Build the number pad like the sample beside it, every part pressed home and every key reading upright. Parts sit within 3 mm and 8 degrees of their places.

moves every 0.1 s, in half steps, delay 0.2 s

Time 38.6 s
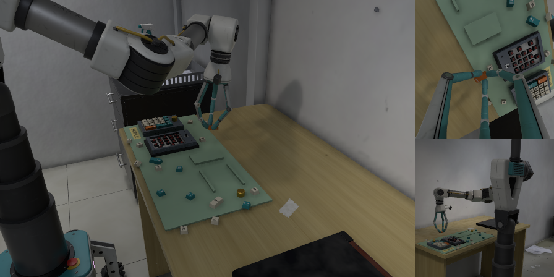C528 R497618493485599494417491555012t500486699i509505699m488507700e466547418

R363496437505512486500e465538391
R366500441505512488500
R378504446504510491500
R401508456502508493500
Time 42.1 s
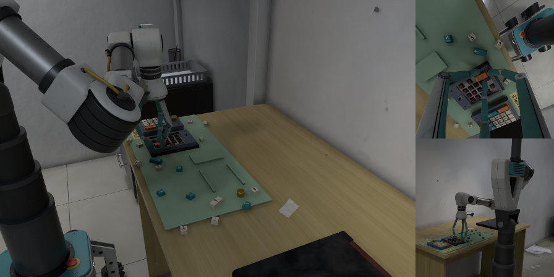C528 R459622475499600499423500563025t500480700i514508699m483510700e453561385

R510486516t500505500i496498500m504497500
R507490512t500505500i496498500m504498500
Rt500505500i496498500m504498500
Rt500505500i496498500m504498500
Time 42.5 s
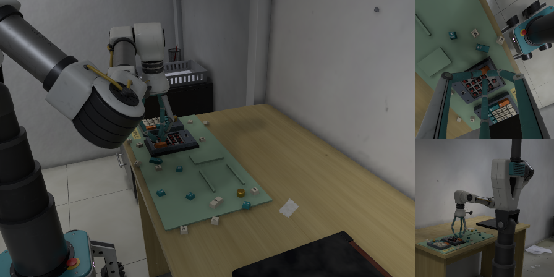C528 R461619477500600500423500563013t500486699i510506699m488507699e455560387

R498498501t500505500i496498500m504498500
Rt500505500i496498500m504498500
Rt500505500i497498500m504497500
R498500501499502498500t500503499i496497499m504498499
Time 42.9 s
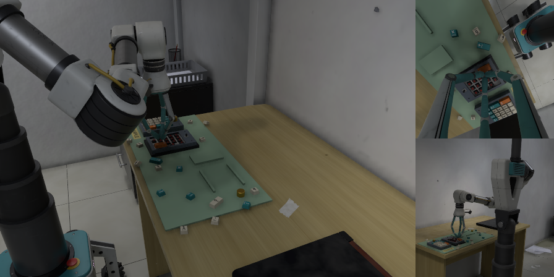C528 R461619478500600500423500563002t500493700i505503699m493504699e455560388

R497504490t500506498i493495497m507496497
R495510483i492495497
R495512483t500506498
R497510490
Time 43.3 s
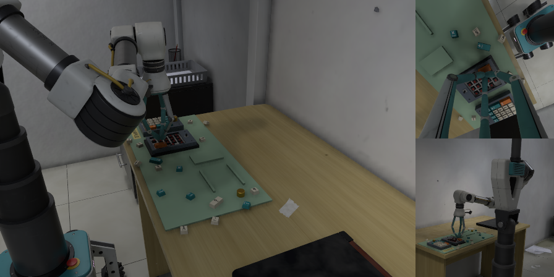C528 R462619477500600499423501564000t500495700i505503700m495503700e455560388

R499508498
R499506502
R497504503500496500500
R496502501500490500500
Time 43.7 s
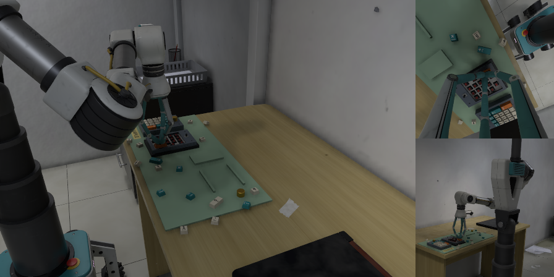C528 R461621475500600499423501564000t500495700i504503700m495503700e454560385

R498502501500490500500
R498502501500492500500
hold
hold
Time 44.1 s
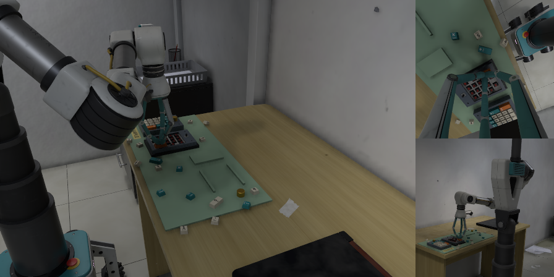C528 R461622475500600500420500561000t500495700i504503700m495503700e454560385

R498506501
R498512501
R498522501
R498532501
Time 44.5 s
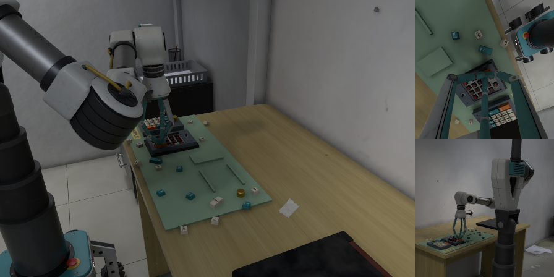C528 R461622475500600500420500560000t500495700i504503700m495503700e454560385

R496540501500500500500
R497542503
R497544503
hold
